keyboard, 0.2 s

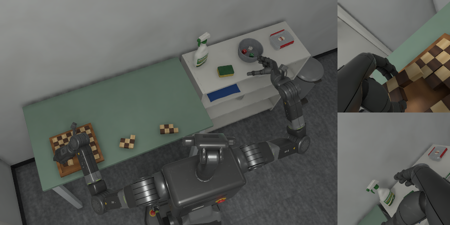R 437 1190 848, -78 44 44, 53 9 84, 96, tips 15 -12 123, 21 106 124, 4 106 125, -13 107 122, -28 104 102. L -483 1583 527, -3 100 0, 96 3 28, 46, tips 15 -15 124, 24 -76 125, 6 -76 125, -10 -42 56, -22 -41 51. Base. Camera 1661, 3 89 45, 100 -3 0

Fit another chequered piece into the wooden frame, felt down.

L> a14 f11 s12 q4 x15
